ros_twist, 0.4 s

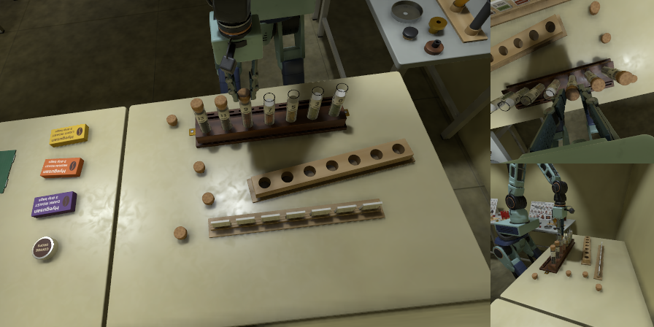R 406 -79 190, 0 1 -100, 0 -100 -1, 30. Base. Camera 868 -79 728, -44 -3 -90, 10 99 -8

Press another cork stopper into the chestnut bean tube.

twist: {linear: {x: 0.001, y: 0.000, z: -0.035}, angular: {x: 0.00, y: 0.00, z: -0.02}}
gripper: {position: 0.045}
cmd_vel: {linear: {x: 0.000, y: 0.000}, angular: {z: 0.000}}
